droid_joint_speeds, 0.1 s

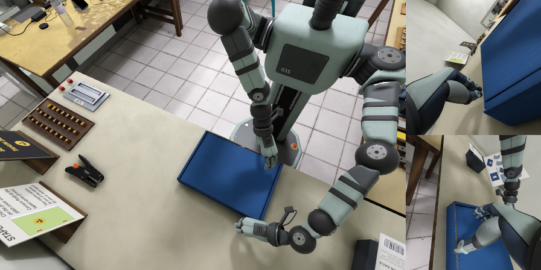R joints 133 2 41 124 14 18 -29, 400 36 884, 0 -2 -100, 65 76 -1, 75, tips 13 -5 104, 18 83 105, 4 82 106, -11 84 102. L joints 84 19 61 42 0 -46 -96, 658 66 836, 12 -36 -93, -28 88 -38, 0, tips 12 -35 104, 18 -42 105, 4 -41 105, -11 -42 102. Torso joints 689. Base. Camera 758 30 1606, -38 -30 -87, -52 85 -6

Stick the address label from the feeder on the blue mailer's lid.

[0.18, 0.52, -0.20, 0.19, -0.22, -0.10, -0.45, 0.06, 0.000, 0.000, 0.000, 0.000, 0.000, 0.000, 0.000, 0.000, 0.000, 0.000, 0.000, 0.000, 0.54, 0.29, -0.10, 0.42, 0.15, -0.08, 0.19, 1.00, 0.000, 0.000, 0.000, 0.000, 0.000, 0.000, 0.000, 0.000, 0.000, 0.000, 0.000, 0.000, -0.001, 0.000, 0.000, 0.00]
